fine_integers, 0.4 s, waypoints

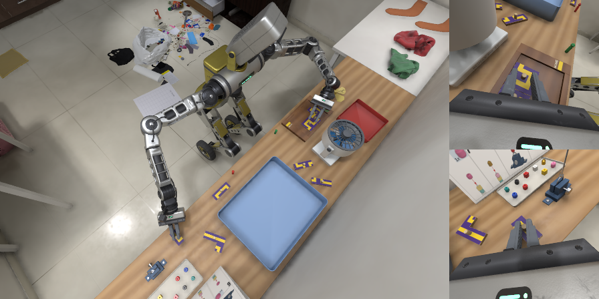R 388 -753 53, 68 -48 -56, -58 -82 0, 10. L 473 178 57, 20 -79 -59, -97 -25 -1, 28. Base. Camera 567 -647 1090, -28 30 -91, 72 69 1
38820,-75278,5321,24305,-7699,12891,1032,47326,17808,5742,18841,-14707,9682,2803,0,0,0

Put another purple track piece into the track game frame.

40548,-61511,11323,25747,-5133,13692,25,49000,31142,10667,18391,-14971,9496,2803,-10,1,2
